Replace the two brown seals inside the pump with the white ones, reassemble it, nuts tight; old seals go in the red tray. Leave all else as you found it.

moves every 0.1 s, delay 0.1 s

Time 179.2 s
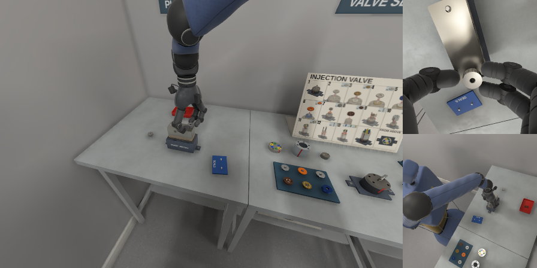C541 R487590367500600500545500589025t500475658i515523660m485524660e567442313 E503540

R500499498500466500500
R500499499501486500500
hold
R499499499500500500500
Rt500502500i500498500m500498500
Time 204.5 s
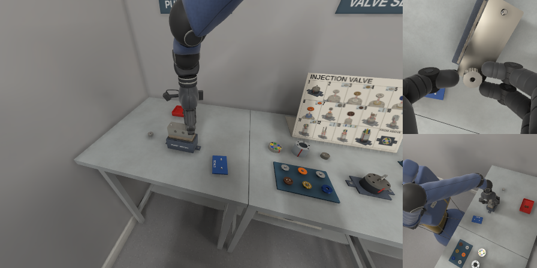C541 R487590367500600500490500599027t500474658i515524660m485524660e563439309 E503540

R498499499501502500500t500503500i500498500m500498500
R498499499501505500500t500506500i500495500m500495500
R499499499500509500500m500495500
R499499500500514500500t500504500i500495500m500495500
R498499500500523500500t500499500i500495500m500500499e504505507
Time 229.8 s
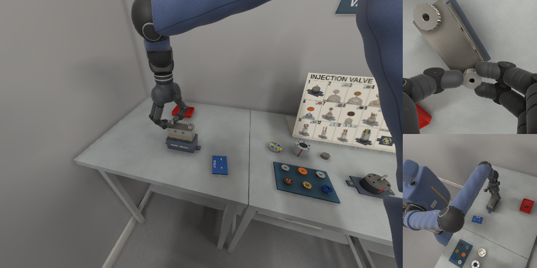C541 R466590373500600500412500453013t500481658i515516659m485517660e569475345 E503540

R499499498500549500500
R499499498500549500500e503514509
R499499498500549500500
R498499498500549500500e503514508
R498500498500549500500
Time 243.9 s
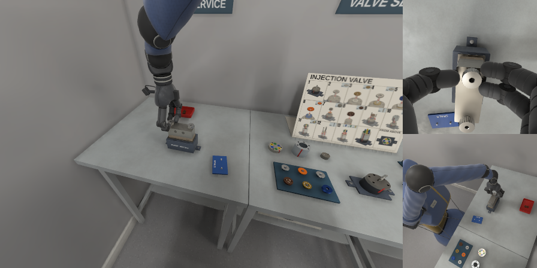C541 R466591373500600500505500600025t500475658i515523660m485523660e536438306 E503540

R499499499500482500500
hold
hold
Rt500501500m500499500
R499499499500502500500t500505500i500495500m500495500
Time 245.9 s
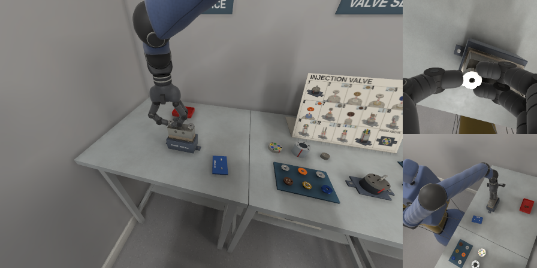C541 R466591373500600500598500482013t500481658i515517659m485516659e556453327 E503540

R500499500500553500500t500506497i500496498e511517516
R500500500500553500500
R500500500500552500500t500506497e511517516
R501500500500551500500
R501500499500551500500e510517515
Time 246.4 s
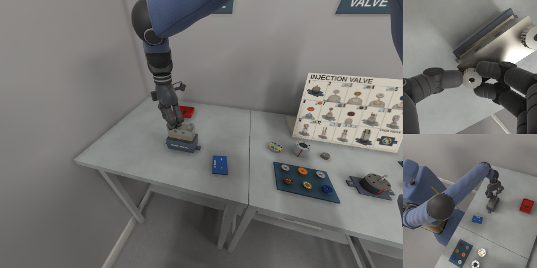C541 R466591374500600500540500409014t500480658i515517659m485517659e563462335 E503540

R500500499500550500500t500507497i500495498m500495498
R500500499500550500500t500508496i500494498e508516513
R501500498500550500500
R501500498500549500500
R500500498500545500500e504510507
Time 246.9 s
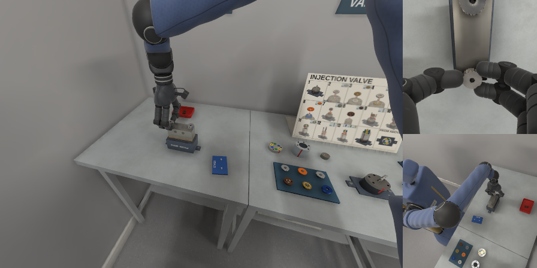C541 R466591374500600500451500413013t500481658i515517660m485517659e568470342 E503540

R500500498500543500500e501505503
R500499497500545500500
R500500497500548500500t500506497i500494497e505514510
R499500498500549500500
R499499497500550500500e504515510
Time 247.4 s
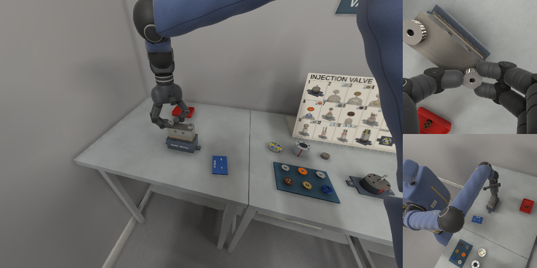C541 R467591373500600500402500479013t500481658i515517660m485517659e570475345 E503540

R499500497500550500500
R499500498500550500500e503515509
R498500498500550500500
R498499498500550500500e501514509
R498500498500549500500
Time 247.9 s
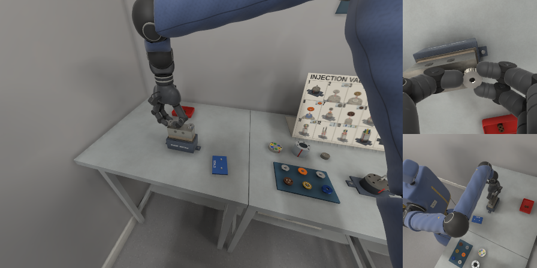C541 R467591373499600500424499565013t500481658i515517660m485517659e572483350 E503540

R498500498500546500500e501512507
R498499499500530500500
Rt500507496
Rt500506497i500495498
Rt500507497i500494498
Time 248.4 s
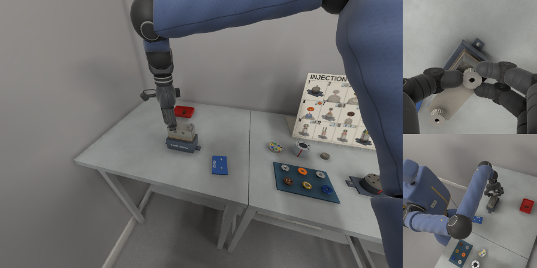C541 R466591372500600500468499595013t500481658i515517660m485516659e572486351 E503540

Rt500504498i500496499m500497499
R499499499500499500500t500501499i500499499m500499499e499497498
R499500499500496500500t500499500i500501500m500501500e497490494
R499500499500488500500t500498500i500502500m500502500e496484491
R499499499500479500500t500497500i500503500m500504500
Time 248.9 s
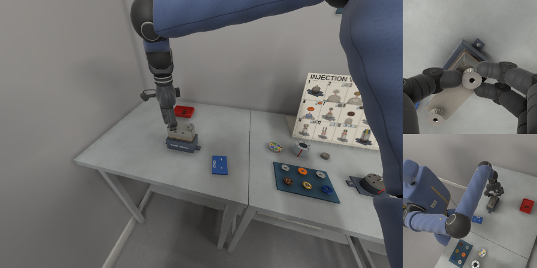C541 R466591372500600500461499592016t500479658i515519660m485517659e571481349 E503540

R500499499500466500500t500496500i500504500m500504500e497489493
R500499499500456500500t500497500m500504500
R500498500500451500500t500499500e496487492
R500499500500449500500
R499499500500450500500i500501500e494487491
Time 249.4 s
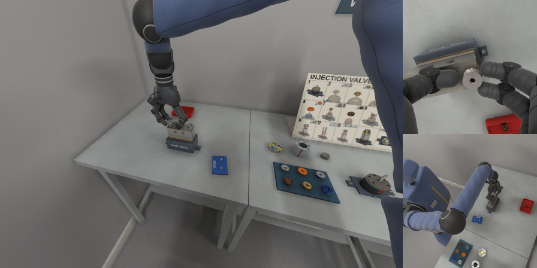C541 R467591373499600500411500546024t500475658i515522660m485522659e570476345 E503540

R499500500500454500500
R499498500501456500500m500501500e497496497
R499498500501455500500t500499500
R499499500500452500500
R498499500500451499500e491487491
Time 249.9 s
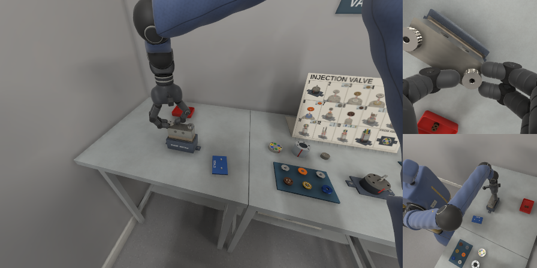C541 R467591373499600500411499454025t500475658i515523660m485523659e567469341 E503540

R498499500500450499500
R498499499500450500500e490485488
R498499499500450500500
R499499499501449500500
R498499500501449500500e490486488
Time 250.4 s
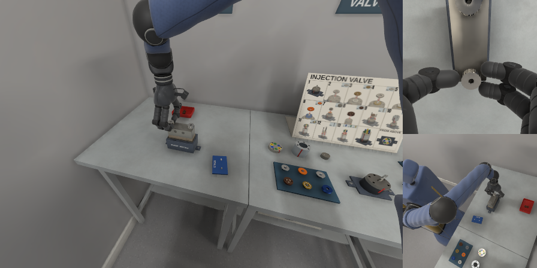C541 R466591373500600499474499403025t500475658i515523660m485523659e563462336 E503540

R498499500500450500500
R498498499500450500500e487485487
R498499498500448500500
R498499498500447500500
R498499498500447500500e486487485
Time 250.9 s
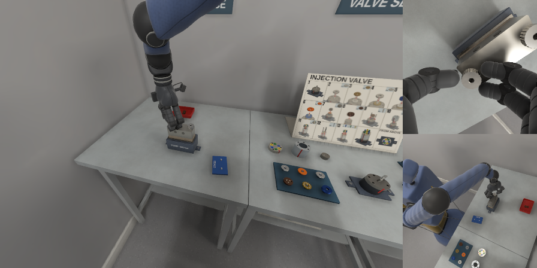C541 R466592373501600500563499423025t500475658i515523660m485523659e557454328 E503540

R499498499500448500500
R499499498500447500500
R499499498500447500500e485488484
R499499498500448500500
R499499498500448500500e483488483
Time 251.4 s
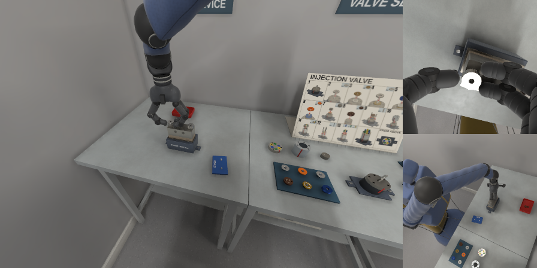C541 R466592373501600500598499518025t500475658i515523660m485523659e547445317 E503540

R500499498500447500500
R500499498501447500500
R499499499500448500500e483491485
R499498499500448500500
R500499499500447500500
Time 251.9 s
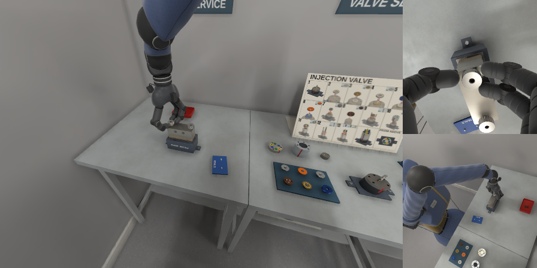C541 R466592373500600500540500592026t500475658i515523660m485523659e537439308 E503540

R501499499500447500500e481494484
R500499499500453500500
R499499499500471500500
R500499499
R500499499
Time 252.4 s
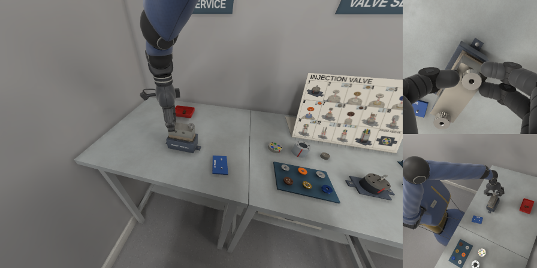C541 R466592373500600500476500597026t500475658i515523660m485523659e531437302 E503540

hold
Rt500505500i500495500m500496500
R499499499500502500500
R499499499500505500500e510504511
R499499499500509500500t500503500i500495500m500496500e518507518
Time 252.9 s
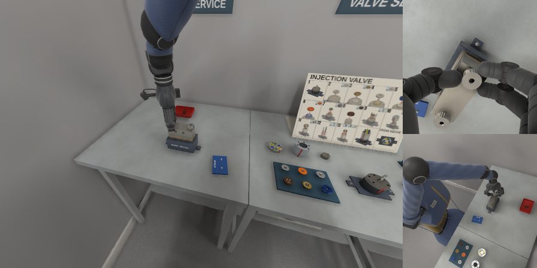C541 R466592373500600500479500598018t500479658i515519660m485520659e531437302 E503540

R499499499500515500500t500498500m500496500e524511524
R499499499500525500500t500503498i500497498m500497499e525513525
R499500499500534500500t500512493i500490495m500490495
R499499498500543500500t500521487i500484490m500484490
R498499499500550500500t500521487i500483490m500483490
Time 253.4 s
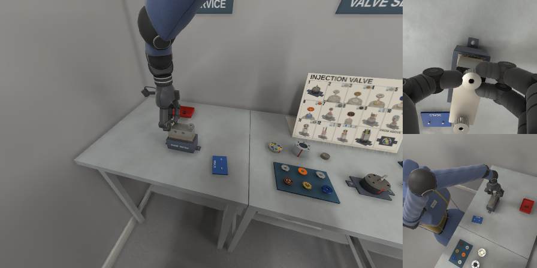C541 R466592372500600500531500595012t500481657i515516659m485517659e544443314 E503540

R499499499500552500500t500522487i500481490m500481490
R499498500500552500500e513513517
R499498500500553500500
R499498499500553500500t500520488i500483491m500482491
R500498499500552500500t500519489i500484492m500483492
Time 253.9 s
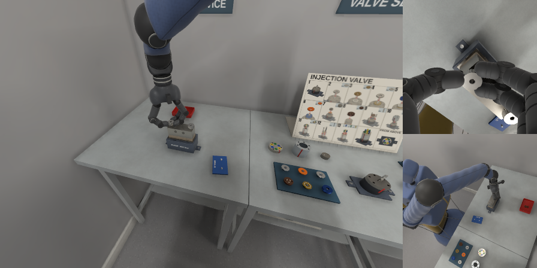C541 R466592373500600500596500528011t500482657i515515659m485517659e553450323 E503540

R500498499500552500500t500517489i500485492m500484492e511515516
R500498499500552500500t500517490i500487493m500485493
R500499499500552500500t500516491m500486493
R500499499500552500500t500515491i500488494m500487493e511516517
R500499499500552500500
